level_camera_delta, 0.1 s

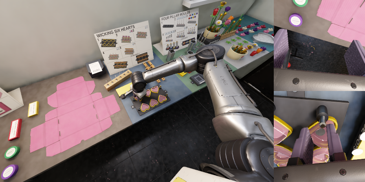R 8 583 320, 0 100 0, -67 0 74, 25. L -603 361 49, 0 100 0, 79 0 61, 94. Camera 1404, 0 85 53, 100 0 0

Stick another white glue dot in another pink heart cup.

R500485500
